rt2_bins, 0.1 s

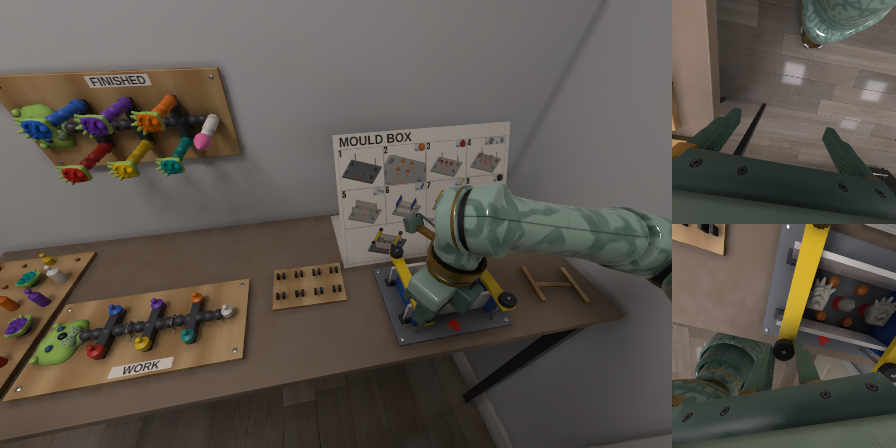R 348 -220 91, 0 0 -100, 39 -92 0, 27. L 251 436 34, 1 -1 -100, -99 13 -1, 110. Base. Head -14 43. Camera 187 -20 484, 71 -18 -68, -25 -97 0

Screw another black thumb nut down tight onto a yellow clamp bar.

0 128 128 128 128 128 82 254 128 128 128 128 128 128 0 128 128 128 128 128
